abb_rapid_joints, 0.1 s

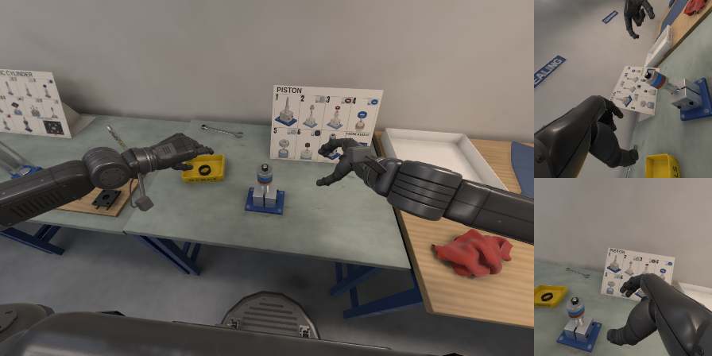R joints 69 58 -73 141 -150 69 -76, 411 -97 282, 26 51 -82, 97 -14 22, 71, tips 15 4 125, 24 89 126, 6 90 126, -10 40 66, -22 39 60. L joints 42 80 -56 121 77 -12 -27, 460 245 221, 59 -15 -79, -40 79 -46, 43, tips 15 -7 124, 15 -86 125, 6 -43 74, -10 -41 66, -22 -39 60. Torso joints 335. Base. Head 6 50. Camera 74 8 641, 62 6 -78, 10 -100 0
T_ROB_R: MoveAbsJ [69.3,57.7,-72.7,141.3,-149.6,68.6,-76.1], vmax, fine, tool0;
T_ROB_R: g_MoveTo 70.7;
T_ROB_R: Set_thumb [15.0,3.9,124.6];
T_ROB_R: Set_index [23.9,89.4,125.6];
T_ROB_R: Set_middle [6.4,89.7,125.7];
T_ROB_R: Set_ring [-9.9,40.2,65.8];
T_ROB_R: Set_little [-21.7,38.8,60.0];
T_ROB_L: MoveAbsJ [41.5,79.7,-56.3,120.9,76.5,-12.2,-27.0], vmax, fine, tool0;
T_ROB_L: g_MoveTo 42.8;
T_ROB_L: Set_thumb [15.4,-6.7,124.1];
T_ROB_L: Set_index [14.5,-85.8,125.4];
T_ROB_L: Set_middle [6.3,-43.3,74.3];
T_ROB_L: Set_ring [-10.0,-40.5,65.9];
T_ROB_L: Set_little [-21.7,-38.9,59.9];
Set_torso [335.1];
Set_base [0.0,0.0,0.0];
Set_head [5.6,50.4];

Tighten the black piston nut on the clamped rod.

Stop;
